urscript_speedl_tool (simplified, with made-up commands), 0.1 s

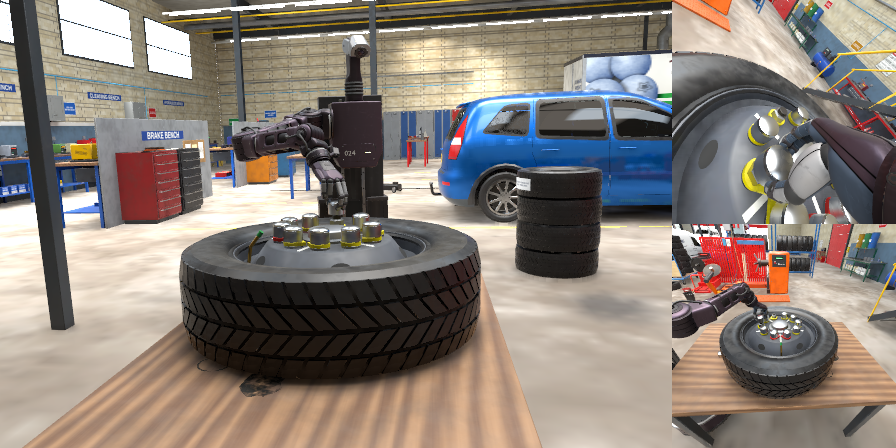R -10 191 1399, 0 100 0, 54 1 -84, 37, tips 12 15 104, 20 65 105, 5 63 105, -9 36 47, -18 35 43. Base. Camera 463, -1 17 99, 100 3 0

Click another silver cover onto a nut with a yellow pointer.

speedl(in_tool([0.005, -0.001, 0.040, 0.00, 0.00, 0.00]), a=5)
rq_move(189)
set_thumb([0.003, -0.037, 0.020])
set_index([-0.002, 0.016, 0.011])
set_middle([-0.002, 0.024, 0.009])
set_ring([0.000, 0.000, 0.000])
set_little([0.000, 0.000, 0.000])
set_base([0.000, 0.000, 0.00])
